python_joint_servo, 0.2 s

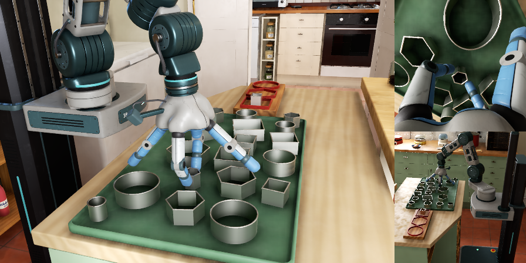R joints 58 -30 16 119 -2 40 -117, 463 -294 43, 7 0 -100, -2 100 -1, 41, tips 0 -30 157, 124 0 138, 0 30 158, -124 0 138. Torso joints 581. Base. Camera 673 -891 383, -29 88 -38, 95 30 -3
arm.servo_j([1.009, -0.525, 0.286, 2.086, -0.037, 0.706, -2.046])
arm.gripper.move(0.041)
arm.move_thumb(0.000, -0.030, 0.157)
arm.move_index(0.124, 0.000, 0.138)
arm.move_middle(0.000, 0.030, 0.158)
arm.move_ring(-0.124, 0.000, 0.138)
torso.move(0.581)
base.move(0.000, 0.000, 0.000)

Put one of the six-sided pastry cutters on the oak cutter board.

arm.gripper.move(0.031)
arm.move_thumb(0.000, -0.025, 0.157)
arm.move_index(0.124, 0.000, 0.139)
arm.move_middle(0.000, 0.025, 0.158)
arm.move_ring(-0.124, 0.000, 0.139)
